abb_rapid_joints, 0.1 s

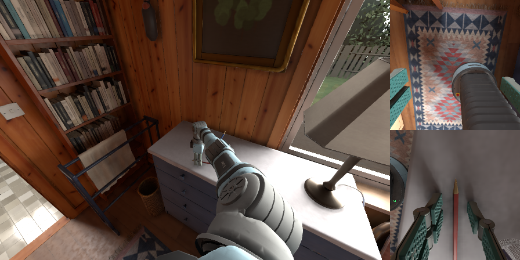R joints 36 50 34 38 -84 -57, 345 -599 21, 0 0 -100, 30 -95 0, 36. L joints 65 0 45 0 -110 0, 552 212 165, 0 0 -100, 0 -100 0, 120. Torso joints 458. Camera 65 -76 664, 41 -70 -58, -86 -51 0
T_ROB_R: MoveAbsJ [36.5,49.6,33.5,38.1,-84.0,-57.0], vmax, fine, tool0;
T_ROB_R: g_MoveTo 36.0;
T_ROB_L: MoveAbsJ [65.4,0.0,44.9,0.0,-110.3,0.0], vmax, fine, tool0;
T_ROB_L: g_MoveTo 120.0;
Set_torso [457.7];

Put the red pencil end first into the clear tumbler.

T_ROB_R: MoveAbsJ [36.9,49.6,32.9,37.8,-83.9,-57.4], vmax, fine, tool0;
T_ROB_R: g_MoveTo 0.0;
